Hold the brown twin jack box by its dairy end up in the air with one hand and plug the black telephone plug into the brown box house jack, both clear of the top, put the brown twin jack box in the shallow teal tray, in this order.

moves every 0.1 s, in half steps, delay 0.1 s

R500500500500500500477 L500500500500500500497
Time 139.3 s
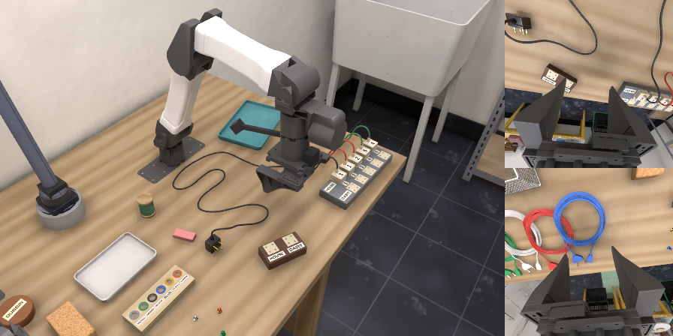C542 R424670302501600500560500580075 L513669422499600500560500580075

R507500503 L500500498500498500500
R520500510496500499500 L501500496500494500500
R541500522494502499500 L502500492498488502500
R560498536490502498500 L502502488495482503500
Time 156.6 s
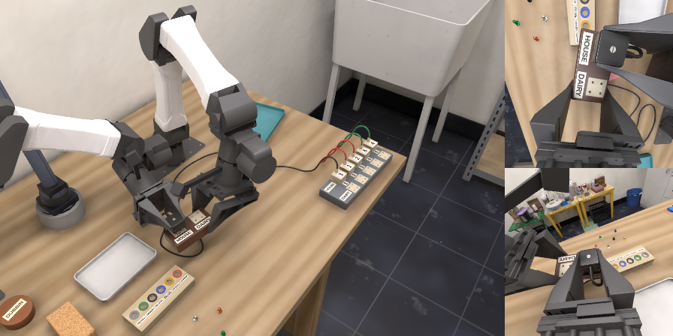C542 R463664388563535431424514437030 L475675396475596485435495576050

R495516505
R499516506
R504516503
R502514500
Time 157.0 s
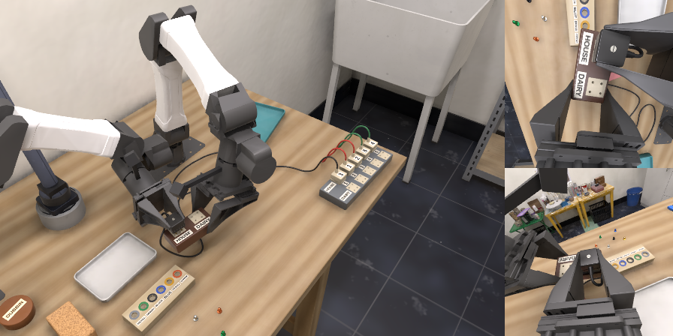C542 R462664389563535431424514437030 L475675396475596485435495576050

R498514500
hold
R498516500
hold
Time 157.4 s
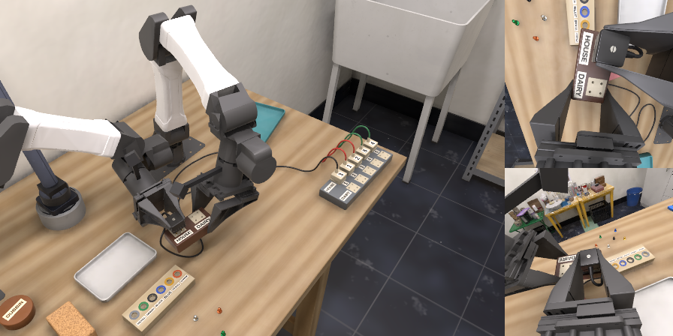C542 R463664389563535431424514437030 L475675396476596485435495576050

hold
R500514498
R503512494
R503510493
R503508494
R501508496506502503500
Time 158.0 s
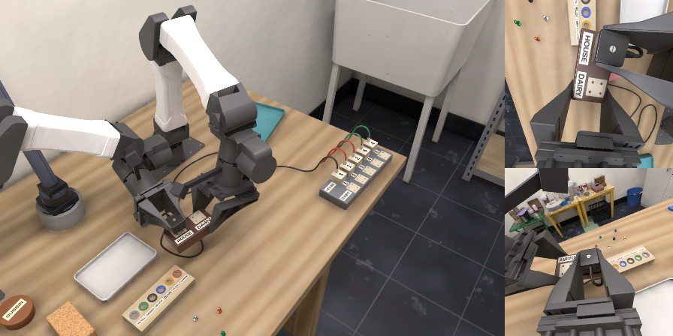C542 R463664388563535431424514437030 L475675395476596485435496576050

hold
R496508499
R496510501
R495512503
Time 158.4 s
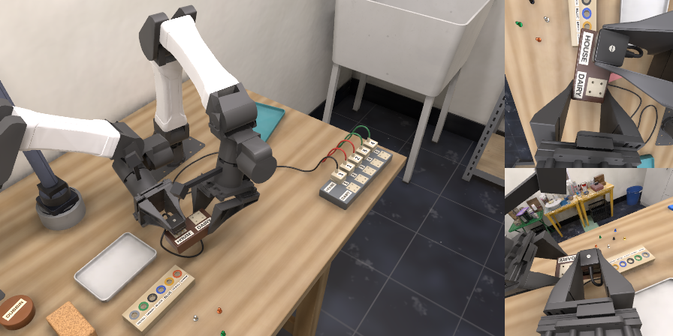C542 R463664388563536431423515438030 L475675395476596484435496576050

R497514504
R498514502
hold
hold
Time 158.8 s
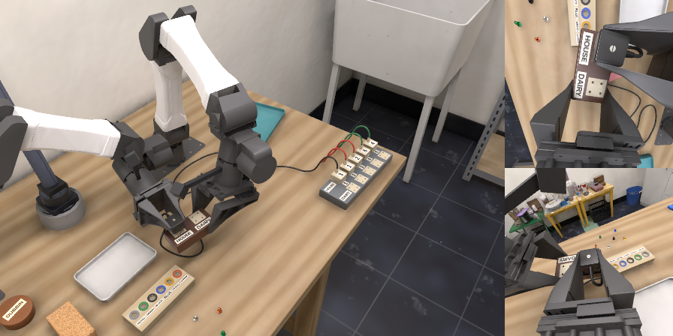C542 R463664388563535431423515438030 L475675395476596484435496576050

R498520502505500505500 L482488497496502509500
R497526504505500507500 L481486494494502511500
R497532504506500509500 L479482492493500513500
R496536501510502510500 L478480490491500515500
R496536501
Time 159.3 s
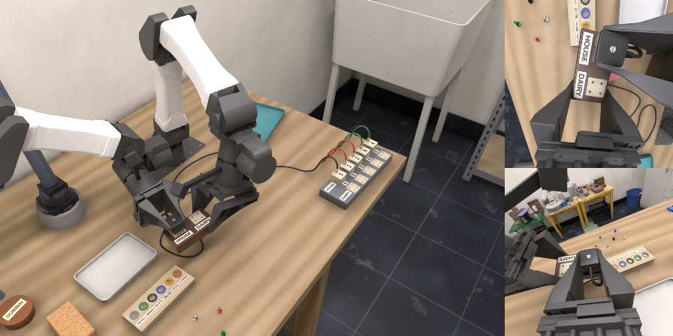C542 R463664388563535431424514437030 L474675395475596484435495576050

L478480490
R498532502
R498528502510500510500 L480482490
R498518502507500507500 L483486495494502511500
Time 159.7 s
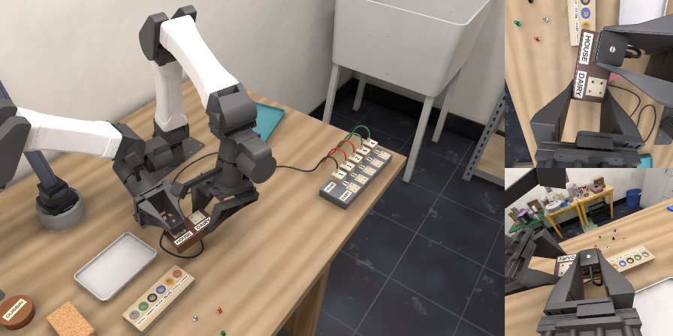C542 R463665388563535430423514437030 L474675395475596485435495576050

R498510500506500503500 L486492497496502509500
R498510500504500503500 L488492498
R500510502 L486490497496502509500
L484490497
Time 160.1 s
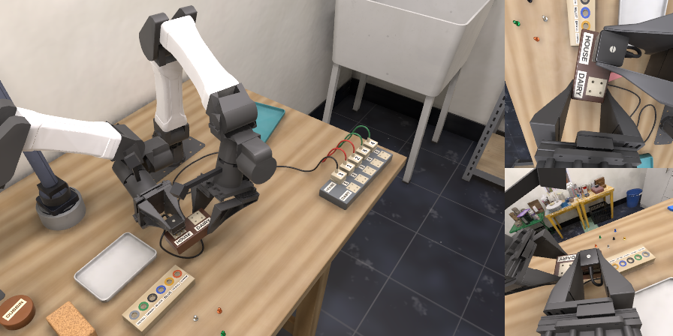C542 R462665388563534430424514437030 L475676395475596485435495576050

hold
R500512502506500503500
R500516500510496502500 L483488495
R500520500514494501500 L481486494494502511500
R500524502514492501500 L483484493
R500528502 L481484492492502511500
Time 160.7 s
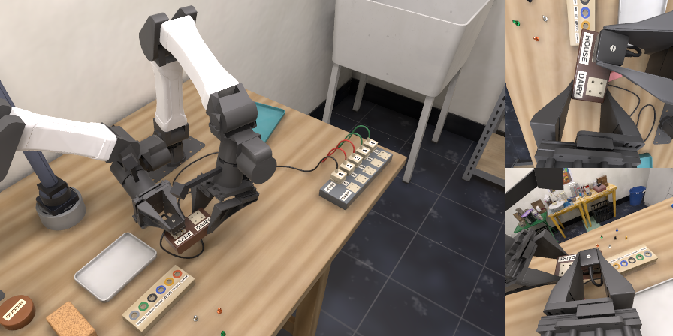C542 R463664388566534433425518436030 L475675395475596485435495576050

R500528500511504508500
R500528500512514511500
R498526500512518511500
R496522501511514508500
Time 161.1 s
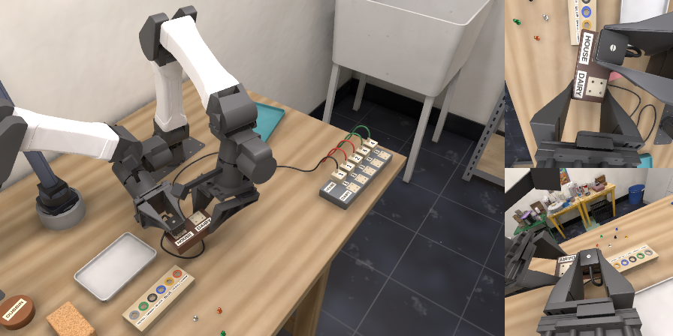C542 R463665388563535431423519439030 L475676395476596485435495575050

R493520503511506506500
R495520503509498504500
R497522504510490502500
R497522504507486503500
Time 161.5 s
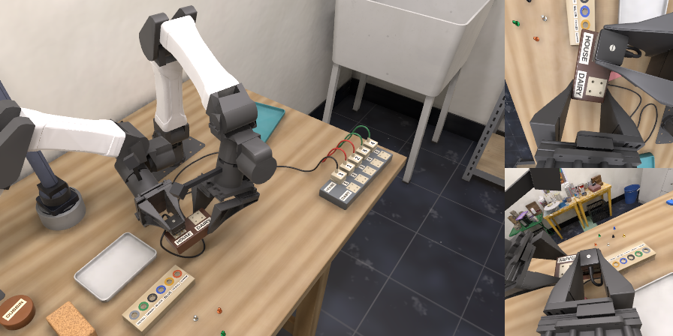C542 R462665388563535431423519439030 L475676396476596485436496577050

hold
R496524501508500510500
R496524501508506510500
R496522499508508510500
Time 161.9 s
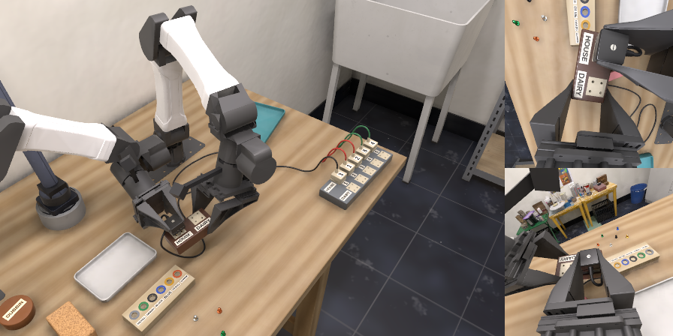C542 R462665389566534433425520437030 L475676395476596485435495576050

R496516499504506509500 L483486495494500511500
R498510500503500507500 L487490495496500509500
R498508500
hold
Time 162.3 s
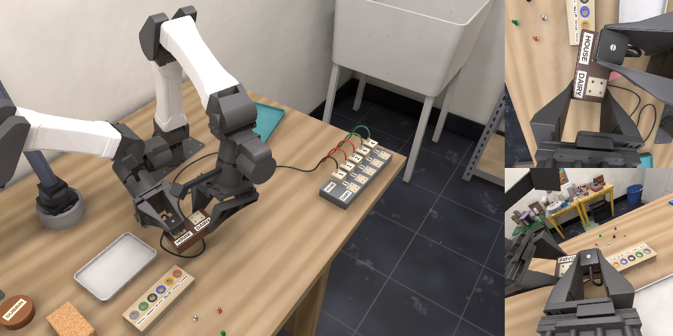C542 R462665388564535431424519438030 L475676396476596486435495576050

hold
R498518500507500505500 L483486493494500511500
R500526500509500508500 L482482490491500513500
R500530502 L480480490489500512500
R500532502510500510500 L478480488489502514500
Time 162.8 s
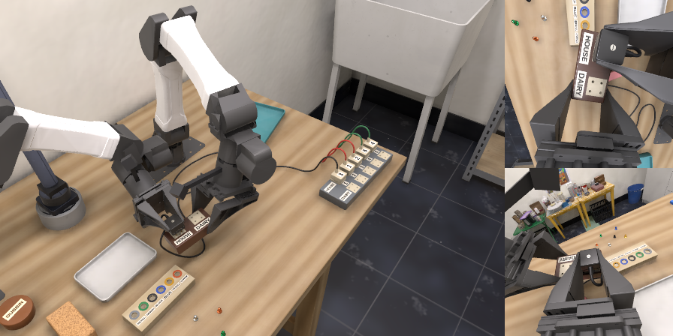C542 R462665388564535431424519438030 L475675396475596485435495576050

R500530500
R500530500 L478478488
R500530500
R500530500
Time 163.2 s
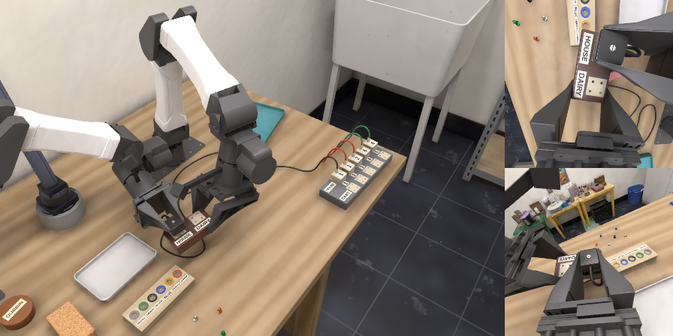C542 R462665388564535431424519438030 L475675395475596485435495576050

R500530500
R500532500
R500532500
R500530500 L475480491
R500530502
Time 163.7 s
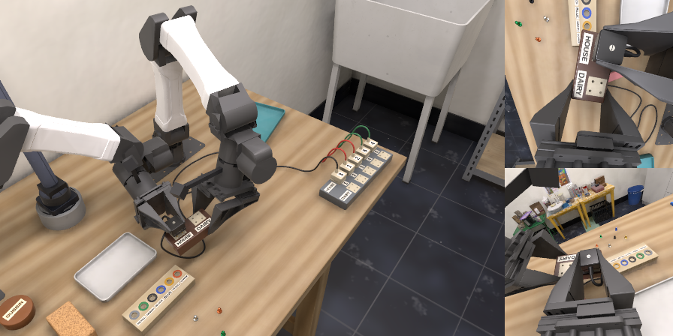C542 R463666388564534431424519438030 L475675395476596485435496576050

R500528502 L477482493
R500520502509500506500 L480486498495500513500
R498510502506502503500 L482490500498502510500
R498510500
L484490499
